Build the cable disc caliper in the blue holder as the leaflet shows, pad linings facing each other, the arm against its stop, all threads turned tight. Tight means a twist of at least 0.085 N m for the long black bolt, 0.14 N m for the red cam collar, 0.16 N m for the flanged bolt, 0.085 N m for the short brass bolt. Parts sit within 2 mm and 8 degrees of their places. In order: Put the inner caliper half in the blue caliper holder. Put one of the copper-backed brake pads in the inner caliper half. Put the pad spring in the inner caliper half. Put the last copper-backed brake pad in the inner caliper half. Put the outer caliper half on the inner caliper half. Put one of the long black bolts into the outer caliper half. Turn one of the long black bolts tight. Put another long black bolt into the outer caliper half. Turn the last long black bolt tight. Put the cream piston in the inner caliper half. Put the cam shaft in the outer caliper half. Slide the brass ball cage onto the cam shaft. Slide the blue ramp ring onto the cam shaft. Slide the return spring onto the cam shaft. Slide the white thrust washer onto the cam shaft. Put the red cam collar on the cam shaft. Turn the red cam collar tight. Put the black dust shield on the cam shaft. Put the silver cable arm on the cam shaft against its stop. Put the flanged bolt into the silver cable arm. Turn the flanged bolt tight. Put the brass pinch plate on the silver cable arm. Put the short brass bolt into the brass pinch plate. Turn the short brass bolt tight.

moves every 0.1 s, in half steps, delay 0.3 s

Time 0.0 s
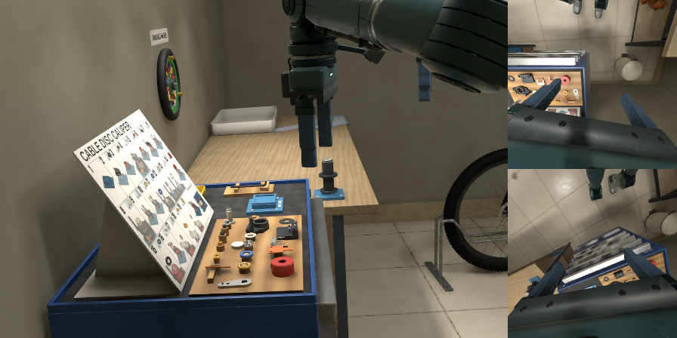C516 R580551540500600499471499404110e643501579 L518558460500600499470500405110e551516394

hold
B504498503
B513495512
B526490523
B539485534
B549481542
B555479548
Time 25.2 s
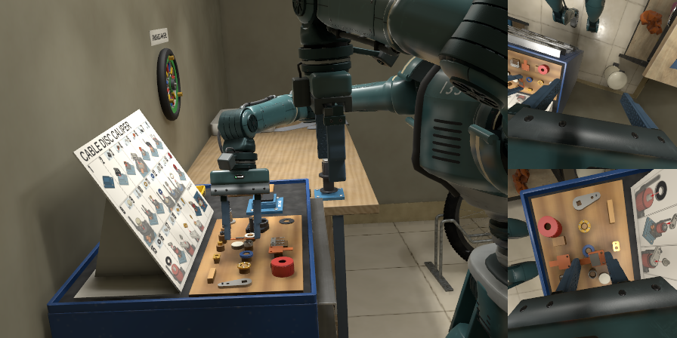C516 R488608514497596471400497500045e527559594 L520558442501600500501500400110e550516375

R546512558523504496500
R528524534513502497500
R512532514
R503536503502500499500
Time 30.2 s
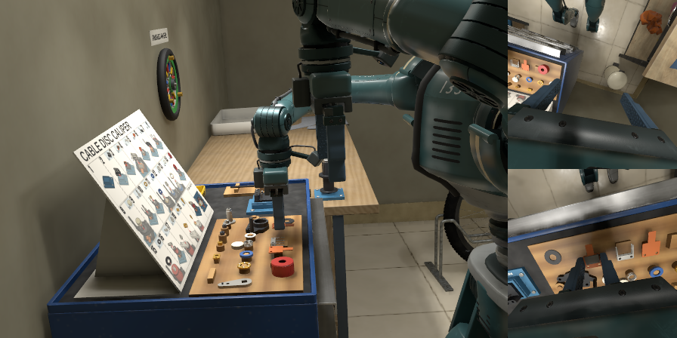C516 R503610537500600500497500400029e537553605 L520559442501600500501500400110e550516375

R486502626
R485504632
R485502629502502499500
R487502622
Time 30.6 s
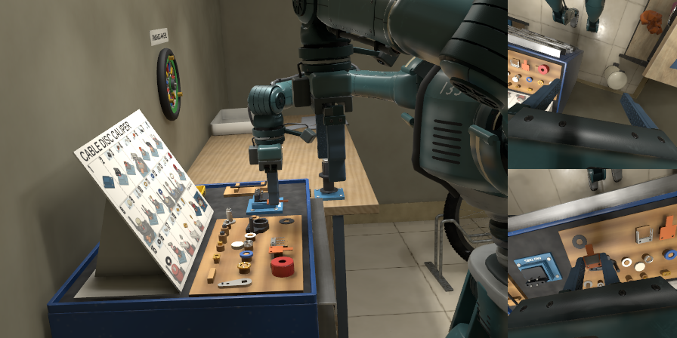C516 R501603554500600499496499400029e546550612 L520558442500600500501500400110e550516375

R489506603
R491510580
R495518544e512498505
R497526518e504496505
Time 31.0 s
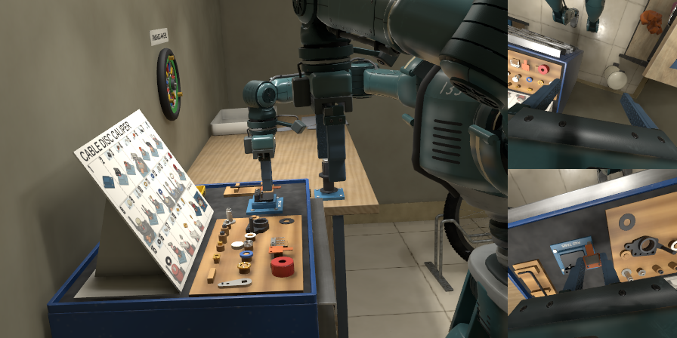C516 R497604580500600499495499400029e561551619 L520558442500600500501500400110e550516375

R498520504
hold
hold
hold
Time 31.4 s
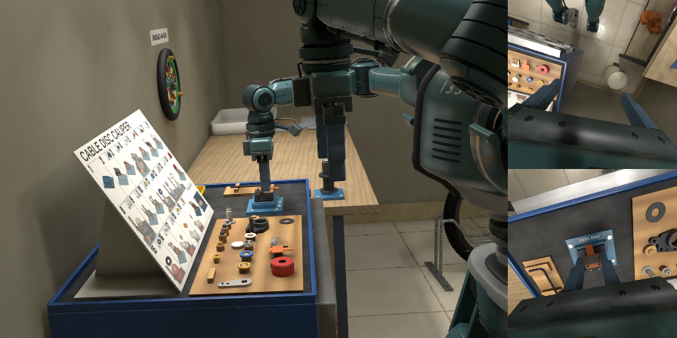C516 R496608589500600499495499400029e565551621 L520558442500600500501500400110e550516375

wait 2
R502502499
R502506499
R500510500
R500510500
R500510500
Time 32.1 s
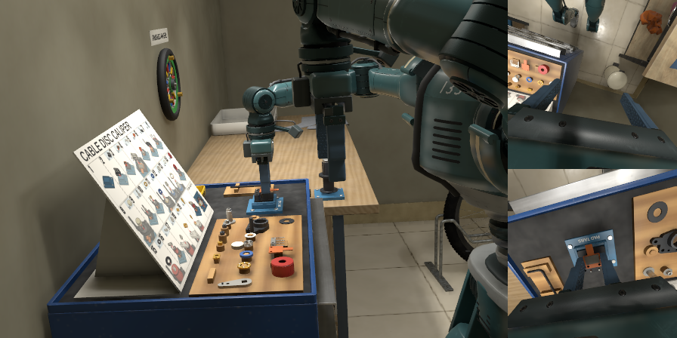C516 R496609589500600500495500400029e565551621 L520558442500600500501500400110e550516375

R500510500
R500510500
R500508500
hold
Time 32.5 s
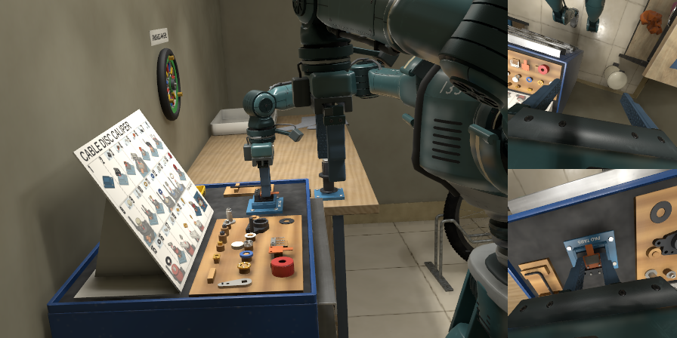C516 R496611589500600500495500400029e565551621 L520558442500600500501500400110e550516375

hold
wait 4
R500502500500500500510
R500502500500500500507
hold
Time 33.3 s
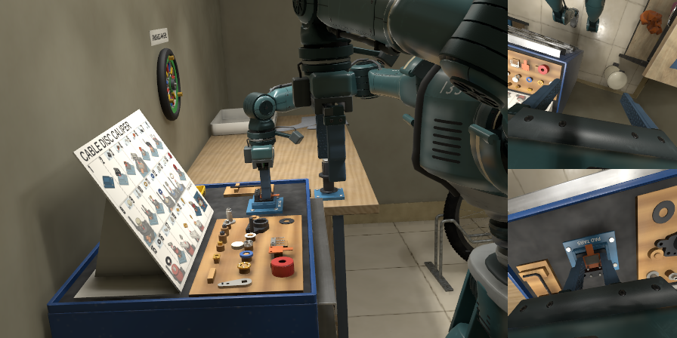C516 R496612589500600499495499400029e565552621 L520558442500600500501500400110e550516375

hold
hold
hold
hold
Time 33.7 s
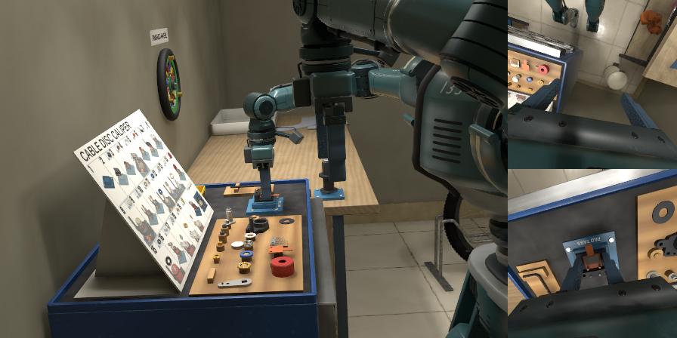C516 R496612589500600499495499400036e565552621 L520558442500600500501500400110e550516375

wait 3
R500480500
R501460492
R502458462
R504470427
R504484398
R505494381
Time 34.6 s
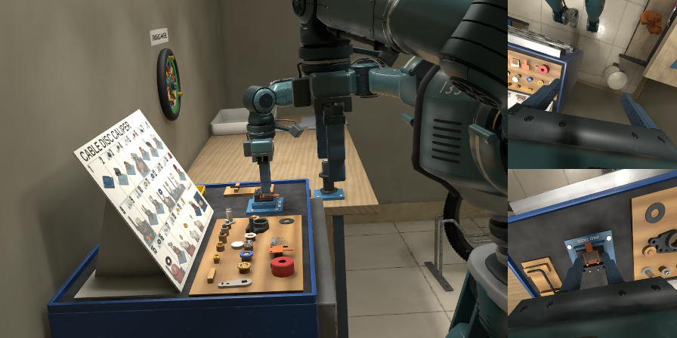C516 R497607587500600499495499400036e565551621 L520558442500600500501500400110e550516375

R506498376e430498469
R507498374e423496460
R509498376e423496452
R507500374498500501500e419498443
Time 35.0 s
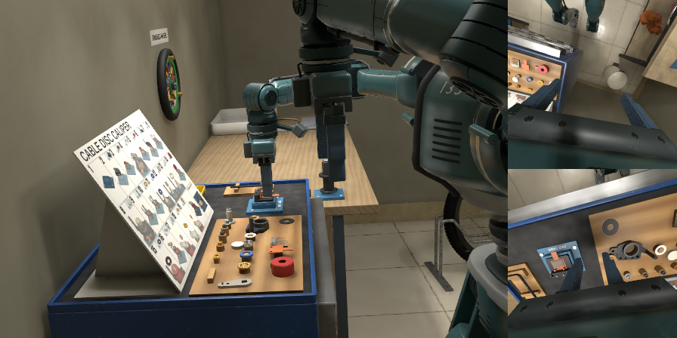C516 R498604565500600500495500400036e556551617 L520558442500600500501500400110e550516375

R505500381e425498435
R506500391e431500435
R505504412e446502444
R503510438e461504457
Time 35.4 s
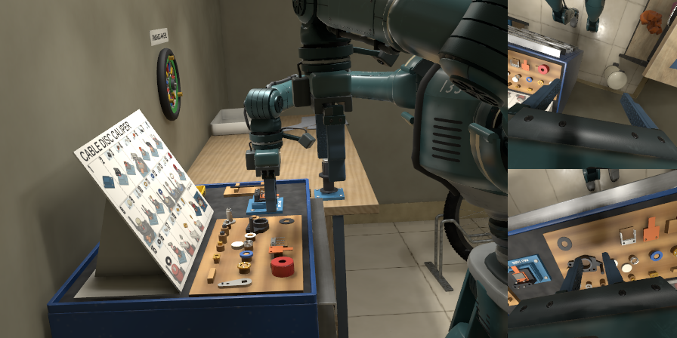C516 R500604539500600500496500400036e539550607 L520558442500600500501500400110e550515375

R502524467e482508478
R501534489
R502536499
R501532502
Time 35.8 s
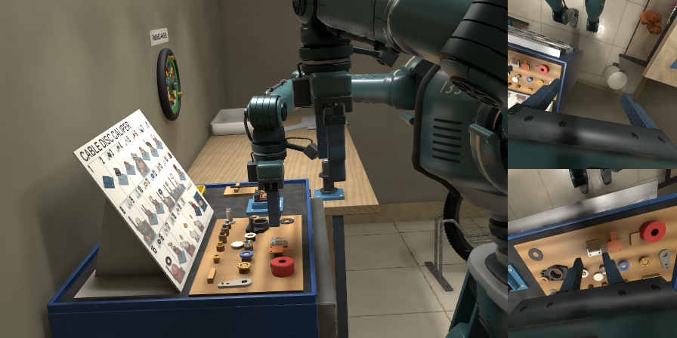C516 R501605522500600500495500400036e527550594 L520559442500600500501500400110e550516375

R501520502
hold
hold
R500500500
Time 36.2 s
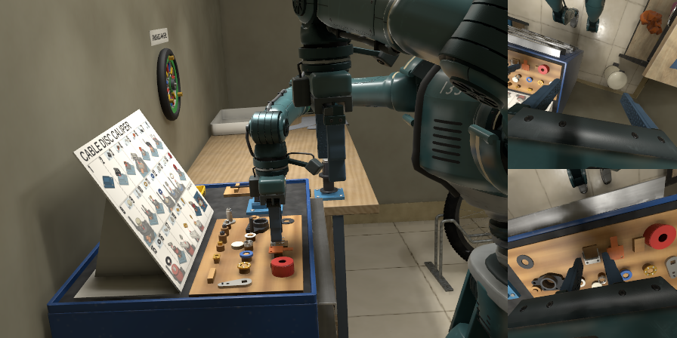C516 R501612521500600500495500400036e526553593 L520558442500600500501500400110e550516375

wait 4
R499498498
hold
hold
hold
R500504503
R501510504
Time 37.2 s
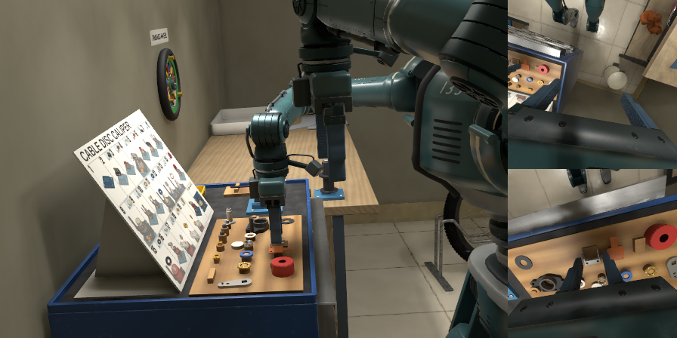C516 R501613521500600500495500400036e526554593 L520558442500600500501500400110e550516375

R503514503
R501514502
R500508500
hold
hold
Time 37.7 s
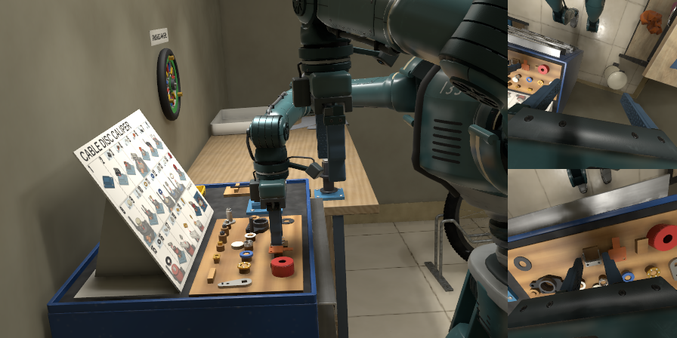C516 R501614522500600500495500400036e526555593 L520558442500600500501500400110e550516375

R500500500500500500464
hold
hold
hold
hold
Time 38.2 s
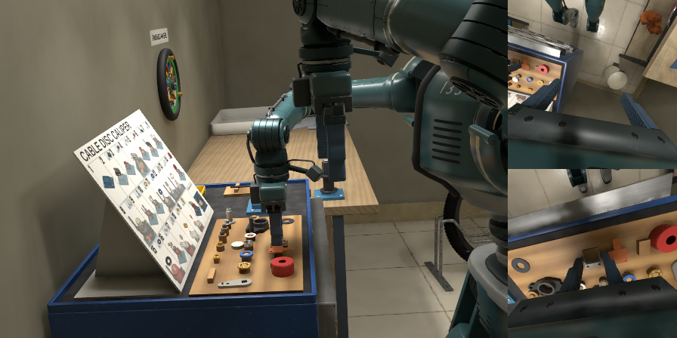C516 R501615522500600500495500400036e526555593 L520558442500600500501500400110e550516375

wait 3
R500476500
R500452503
R497442518
R496446542
